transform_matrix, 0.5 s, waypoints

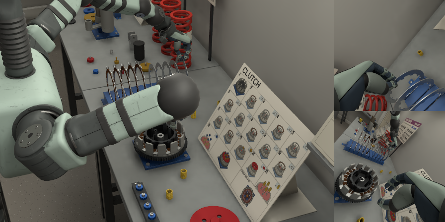R 453 52 193, -2 19 -98, 63 77 13, 30, tips 13 18 104, 20 60 105, 5 61 105, -8 34 56. L 624 462 158, 1 1 -100, -100 0 -1, 0, tips 13 -34 104, 20 -42 105, 5 -42 104, -9 -34 49. Base. Camera 52 -1069 1054, 26 78 -57, 95 -32 -1
right matrix: -0.778 0.628 -0.025 0.453 0.614 0.767 0.186 0.052 0.136 0.129 -0.982 0.193; gripper: 0.030; thumb: 0.013 0.018 0.104; index: 0.020 0.060 0.105; middle: 0.005 0.061 0.105; ring: -0.008 0.034 0.056
left matrix: -0.003 -1.000 0.009 0.624 -1.000 0.003 0.005 0.462 -0.006 -0.009 -1.000 0.158; gripper: 0.000; thumb: 0.013 -0.034 0.104; index: 0.020 -0.042 0.105; middle: 0.005 -0.042 0.104; ring: -0.009 -0.034 0.049
base: 0.000 0.000 0.000

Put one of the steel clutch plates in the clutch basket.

right matrix: -0.778 0.628 -0.024 0.453 0.614 0.767 0.186 0.051 0.136 0.130 -0.982 0.193; ring: -0.008 0.035 0.055
left matrix: -0.003 -1.000 0.007 0.623 -1.000 0.003 0.006 0.420 -0.006 -0.007 -1.000 0.221; thumb: 0.018 -0.066 0.084; index: 0.015 -0.025 0.096; middle: 0.003 -0.028 0.094; ring: -0.009 -0.035 0.047
